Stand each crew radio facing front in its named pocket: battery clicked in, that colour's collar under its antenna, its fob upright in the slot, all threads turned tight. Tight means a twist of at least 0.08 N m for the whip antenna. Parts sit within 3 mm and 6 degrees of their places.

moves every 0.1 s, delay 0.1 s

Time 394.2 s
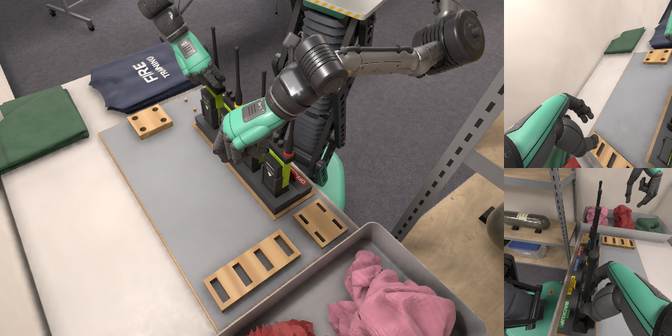C552 R474640430528587540559517421016t515531625i523562626m506563626r490540566l479539560e446595509 L494620346500600501600500510030t515476624i524431626m507431625r490460566l478461559e588591388

R505499498500449501500t500500499i500494500m500497500
R504499499500457501500i500494499m500500499
R502499500500473500500t500511497i500497498m500496498r500500499l500500499
R500499500500489500500t501520495i499495497m499493497r500500497l500500498
Rt502522493i499494497m499491496l501500497
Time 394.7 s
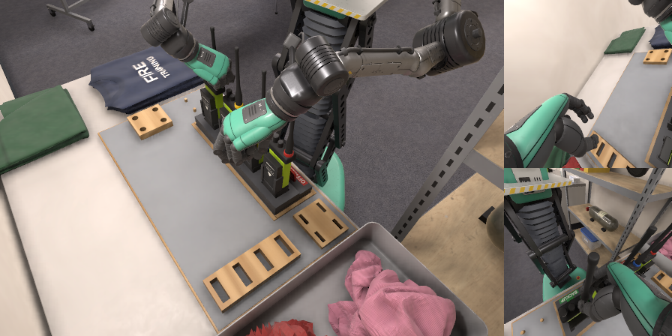C552 R474640430495587549596516479012t516531625i524557625m507560625r490540566l479539559e450592491 L494620345500600501600500510030t515476624i524431626m507431625r490460566l478461559e588591388

R499500500500502500500t501520494i498492498m499490496r500500497
R499500500500514500500t502520493i498491497m500489495r500500497l501501497
R498500501500530501500t502521493m500488495r500500497
R496501502500543501500r500500497l500500498
R495501503500551500500r500500497l500500498e489504555
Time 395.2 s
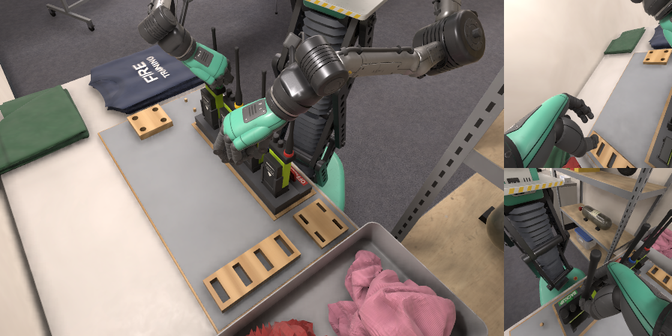C552 R474640430508587548587517454010t515533625i524557625m507560625r490540561l480540555e447594501 L494621345500600501600500510030t515476624i524431626m507431625r490460566l478461559e588591388

R495501504500555500500l500500498
R495501505500556500500
R497501505500556501500r499501498l500501498
R498501505501556501500
R500501506501555500500e506493548
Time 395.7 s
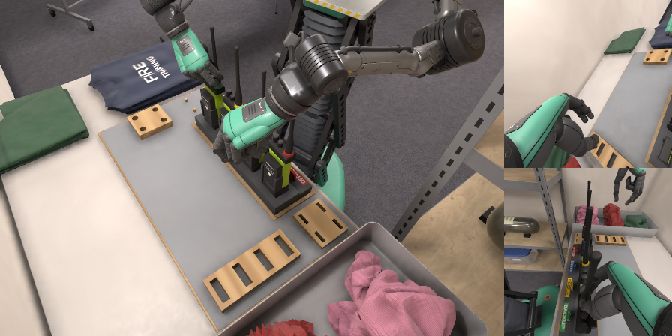C552 R473640430543588520511517402010t515533625i524557625m507561626r490541557l479540552e444592531 L494620346500600501600500510030t515476624i524431626m507431625r490460566l478461559e588591388

R501502506500554500500t504521492r500502499l500501499e518510539
R502502506500554500500e527523528
R502502506501555500500e532531515
R503501505501556500500
R503501504501556500500t503518494i498493497m499489495
